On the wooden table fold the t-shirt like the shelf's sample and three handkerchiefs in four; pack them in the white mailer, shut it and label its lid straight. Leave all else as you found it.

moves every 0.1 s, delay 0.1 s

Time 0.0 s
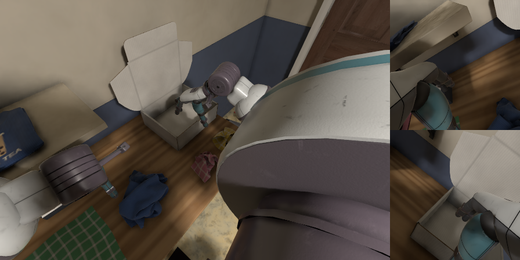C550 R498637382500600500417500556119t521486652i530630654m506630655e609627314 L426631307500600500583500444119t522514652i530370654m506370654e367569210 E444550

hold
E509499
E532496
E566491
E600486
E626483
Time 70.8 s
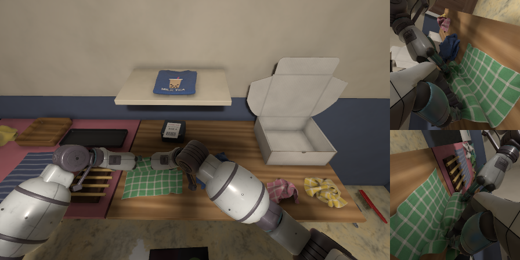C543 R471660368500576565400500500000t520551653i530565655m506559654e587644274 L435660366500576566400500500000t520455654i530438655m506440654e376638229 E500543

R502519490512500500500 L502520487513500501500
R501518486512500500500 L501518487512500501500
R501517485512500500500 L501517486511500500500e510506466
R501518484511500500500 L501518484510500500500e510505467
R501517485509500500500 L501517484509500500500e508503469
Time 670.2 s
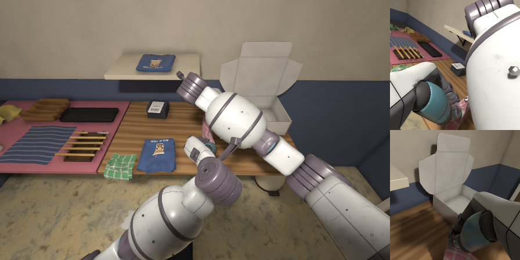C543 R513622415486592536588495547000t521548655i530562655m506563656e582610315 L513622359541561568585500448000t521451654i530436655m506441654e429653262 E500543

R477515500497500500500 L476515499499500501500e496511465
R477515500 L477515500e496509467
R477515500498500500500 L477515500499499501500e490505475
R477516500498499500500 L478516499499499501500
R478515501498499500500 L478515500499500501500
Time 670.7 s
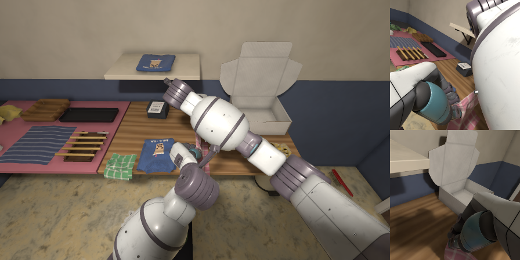C543 R501630415486594532588497547000t521548655i530562655m506563656e572611316 L501630358540563566586500448000t521451654i530436655m506441654e424657248 E500543

R478517501497500500500 L478517500499500501500
R478518500497500500500e481501502 L478517500499500501500
R479516500e483500502 L479516500498500501500
R483513500499499500500 L483513499
R488509500 L488509500
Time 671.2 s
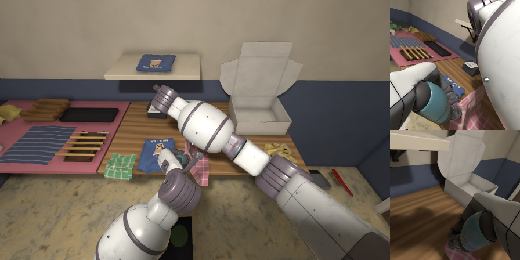C543 R491638415486595529588498548000t521548655i530562655m506563656e564612317 L491638358539565565585500448000t521451654i530436655m506441654e415656242 E500543

R494506500499500500500 L494505500
R498502500 L498502500
hold
hold
hold
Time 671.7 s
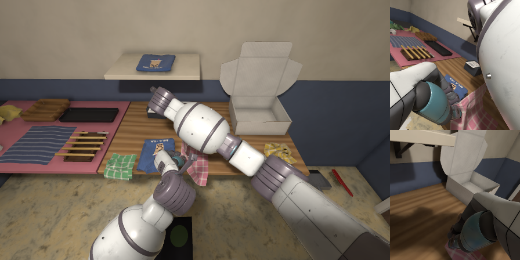C543 R488640415486595528588499548000t521548655i530562655m506563656e560612317 L488640358539565565585500448000t521451654i530436655m506441654e412655240 E500543

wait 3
R497505500499500501500 L496504499
R492510500 L492510499
R487516499498500500500 L487516498
R483518499497499500500 L483519498
R482521499497499500500 L482521498501500500500
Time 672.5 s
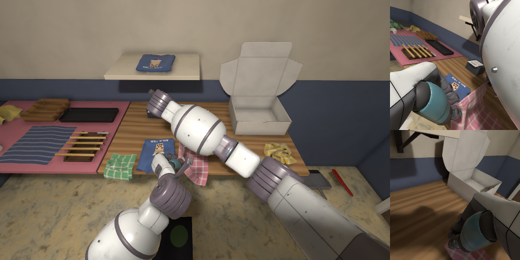C543 R485644415485596525588501548000t521549655i530562655m506563656e557613316 L484645358539565565586500448000t521451654i530436655m506441654e409655237 E500543

R485521498497500500500e486502499 L484521498
R493520498498500502500e496504497 L493520497501500500500
R505517499498499504500 L504518497501500500500
R518513498497499506500 L516513497502500501500
R526509498497499507500 L524509497502500502500
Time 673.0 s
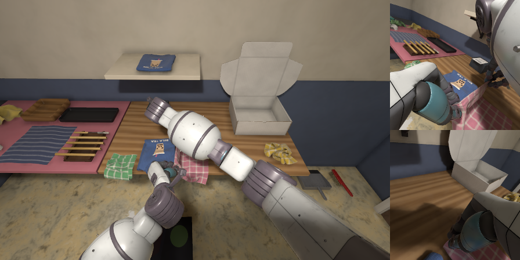C543 R482655414482596520587506549000t521549655i530562655m506563656e554615315 L481655357539564566585501448000t521451654i530436655m506441654e404654230 E500543

R529505499497500507500 L528506498502500503500
R529504500497500506500 L529504499501500504500
R529504500497499506500e528504493 L528504499501500504500
R528507500497499506500e528505492 L528506499501500504500
R528509500498499506500e526506491 L528509499501500504500
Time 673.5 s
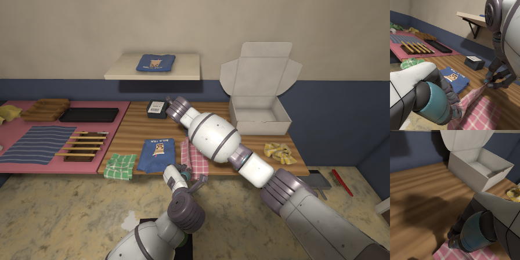C543 R496657413471594515585518550000t521549655i530562655m506563656e567620310 L495658356535565567585507448000t521451654i530436655m506441654e415658232 E500543

R527513499498499506500 L526512499500500504500
R527514500498500506500 L525514499500500503500e519504506
R525514501498500506500 L525514499500500503500e519503507
R524517500499500506500 L523516500500500505500
R522518500500500506500 L522517500500500505500
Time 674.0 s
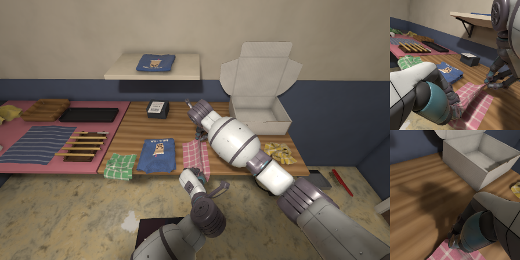C543 R510665413460591512582530550000t521549655i530562655m506563656e581624303 L510665356530567568584515448000t521451654i530436655m506441654e428660235 E500543

R518517499500500505500 L517516500500500505500
R512512500500500504500 L512512499
R506505501 L505506500500500502500
hold
hold
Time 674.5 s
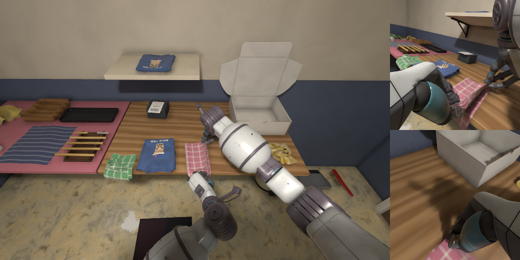C543 R515670413454588512580535550000t521549655i530562655m506563656e585627299 L515670356526568568584519449000t521451654i530436655m506441654e433661236 E500543

hold
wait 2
R500500500
R499499500 L499499500
R497497500 L498496500500500499500
R494493500500500499500 L495493500500501498500
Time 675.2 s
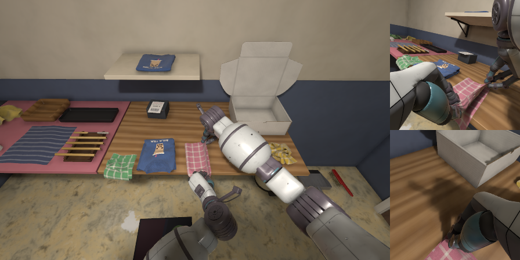C543 R515670413455588512580534550000t521549655i530562655m506563656e585627299 L515670356526568568584519449000t521451654i530436655m506441654e432661236 E500543

R490489500500499497500 L492490500500501498500
R488487500500499497500 L489488501500500497500
R486487501500500497500e492493510 L489487501500500497500
R486488501e491493510 L488487500500500497500
R484489500500500498500 L487489500
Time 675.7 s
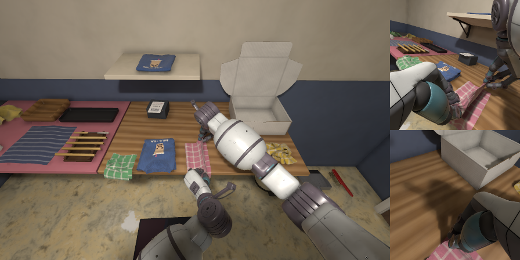C543 R510664413458590512581531550000t521549655i530562655m506563656e581624304 L510664356530567568584515448000t521451654i530436655m506441654e428660235 E500543

R485492500500500498500 L487492500500500498500
R487494500500500498500 L489495500
R491498500 L493499500
R499506500500500502500 L501505500500500501500
R506513500500500504500 L508511500500500503500e504500503
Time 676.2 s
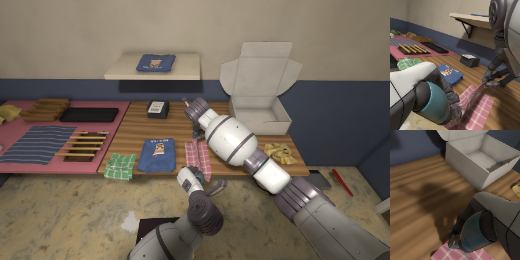C543 R503661413460591512582529550000t521549655i530562654m506563656e577623305 L505662356532567568584513448000t521451654i530436655m506441654e425660234 E500543

R511515500500500505500 L513514500500500504500e507501504
R511514500500500506500 L513515500500500504500
R511517500500500506500 L511516500500500504500
R510516500500500506500 L510515500500500503500
R508512500500500505500 L508511500500500503500
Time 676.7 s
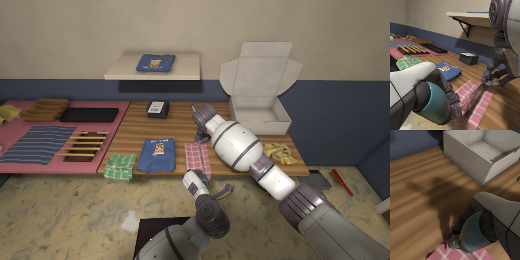C543 R508669413452587512578537550000t521549655i530562655m506563656e581627300 L510669356527569568583519448000t521451654i530436655m506441654e429660236 E500543

R506509500500500504500 L506508499
hold
R501501500
L499501500
hold
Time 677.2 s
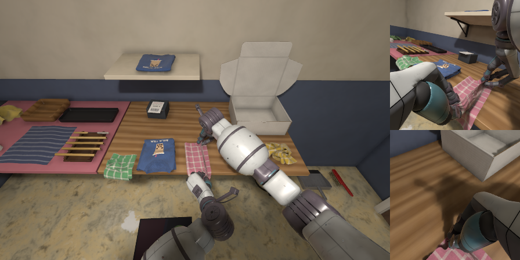C543 R510672413448585512577540550000t521549655i530562655m506563656e583629298 L513672356526569568583520448000t521451654i530436655m506441654e431661236 E500543

R502500500 L502501500500500501500
R506501500500500501500 L506503500500500502500
R511502500 L510505500500500502500
R513502500500500501500e511499498 L512506500501500502500
R511501501500500501500e510498498 L512505500501500502500
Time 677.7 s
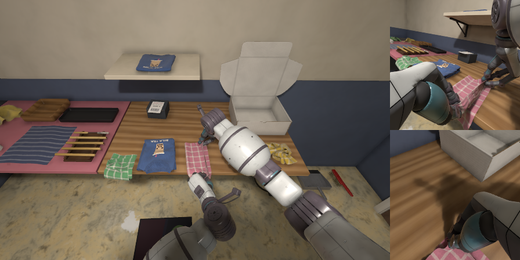C543 R513672413447584512576541550000t521549655i530562655m506563656e586629297 L515674356524570568582522448000t521451654i530436655m506441654e434661237 E500543

hold
R501500500 L502501500
hold
hold
hold
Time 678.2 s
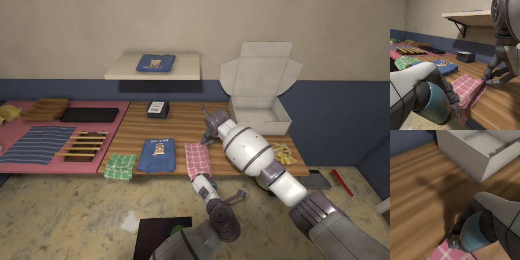C543 R515673413447584512576541550000t521549655i530562655m506563656e587628297 L518675356523569568582524448000t521451654i530436655m506441654e435661237 E500543

Rt502520493i499496498 Lt502484494i499512495m500503498
Rt501511496i499502500m500500498 Lt501492497i500504498m500496500
R500499500t501496498i499511500m499511499 Lt501505499i500492500m500486501
Rt501489499i500516501m500514500 Lt500512499i500488499m500486500
Rt502487499i500517500m500515500 Lt500513500i500482501m500483500
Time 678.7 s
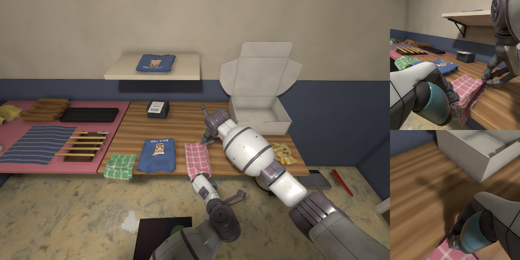C543 R515672413447584512576541550000t520548653i529567656m506568654e587628297 L518675356523569568582524448000t521452653i530433655m506433654e435661237 E500543

Ri500512499m500508500 Li500489500m500490500
Rt500496500i500504499 Lt500504501i500495500
Lt500501500i500501499m500499500
Ri500499500
R501499501i500499500 Lt500499500
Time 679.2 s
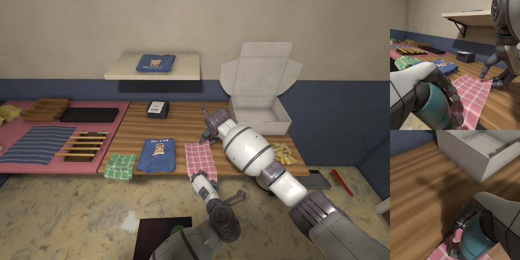C543 R515672413447584512576541550023t521536653i530580654m506579655e587628297 L518675356523569568582524448023t521464653i530421655m506420654e435661237 E500543

R501498501 L501500499
R503498502 L502500497
R504498503 L503500495
R506497506 L504500493
R507497507 L505499492
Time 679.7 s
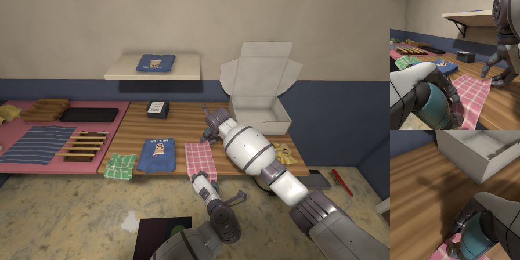C543 R516671414447584512576541550022t521537653i530579654m506579655e587628298 L518675354523569568582524448022t521463653i530421654m506421654e436661236 E500543

R508497508 L506498490
R509495509 L506497489e502501497
R510490509 L506495488e501500497
R509486508 L504492489
R507481505 L502488489
